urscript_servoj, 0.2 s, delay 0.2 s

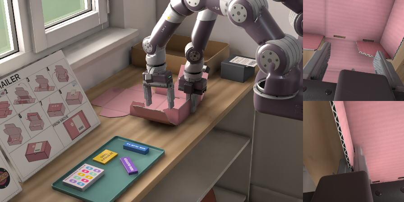R joints -25 42 33 88 -1 16 -64, 418 -27 20, 3 1 -100, 100 -1 3, 7. L joints -13 43 28 72 2 41 -80, 493 88 76, -8 0 -100, -100 2 8, 80. Torso joints 699. Base. Camera -238 1553 877, 42 -80 -44, -89 -45 -2
servoj([-0.4289, 0.7252, 0.5717, 1.5301, -0.0256, 0.2817, -1.1121]) # right
rq_move(236) # right
servoj([-0.2191, 0.7586, 0.4817, 1.2635, 0.0294, 0.7130, -1.3905]) # left
rq_move(39) # left
set_torso([0.699])
set_base([0.000, 0.000, 0.0000])

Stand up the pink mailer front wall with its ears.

servoj([-0.4271, 0.7376, 0.5743, 1.5227, -0.0248, 0.2740, -1.1138]) # right
rq_move(254) # right
servoj([-0.2214, 0.7405, 0.4936, 1.2826, 0.0253, 0.6869, -1.3843]) # left
rq_move(38) # left
